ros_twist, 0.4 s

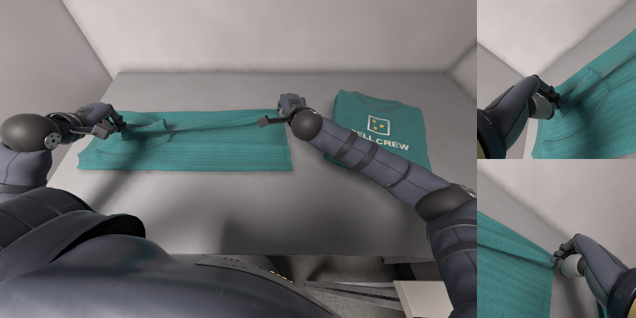R 614 18 41, 40 12 -91, 87 26 42, 0, tips 13 56 118, 20 55 125, 2 57 125, -12 51 122, -27 53 109. L 362 466 84, 26 8 -96, -92 -27 -27, 0, tips 14 -51 120, 22 -55 126, 4 -51 124, -13 -47 122, -27 -49 109. Base. Head 17 57. Camera 117 21 491, 52 16 -84, 29 -96 0

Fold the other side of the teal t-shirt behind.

right_twist: {linear: {x: 0.009, y: 0.003, z: 0.009}, angular: {x: -0.01, y: -0.01, z: 0.00}}
right_gripper: {position: 0.000}
right_thumb: {thumb_x: 0.000, thumb_y: 0.000, thumb_z: 0.000}
right_index: {index_x: 0.000, index_y: 0.000, index_z: 0.000}
right_middle: {middle_x: 0.000, middle_y: 0.000, middle_z: 0.000}
right_ring: {ring_x: 0.000, ring_y: 0.000, ring_z: 0.000}
right_little: {little_x: 0.000, little_y: 0.000, little_z: 0.000}
left_twist: {linear: {x: 0.078, y: 0.024, z: 0.087}, angular: {x: 0.06, y: -0.22, z: 0.00}}
left_gripper: {position: 0.000}
left_thumb: {thumb_x: 0.000, thumb_y: 0.000, thumb_z: 0.000}
left_index: {index_x: 0.000, index_y: 0.000, index_z: 0.000}
left_middle: {middle_x: 0.000, middle_y: 0.000, middle_z: 0.000}
left_ring: {ring_x: 0.000, ring_y: 0.000, ring_z: 0.000}
left_little: {little_x: 0.000, little_y: 0.000, little_z: 0.000}
cmd_vel: {linear: {x: 0.000, y: 0.000}, angular: {z: 0.000}}
head: {pan: 0.00, tilt: 0.00}
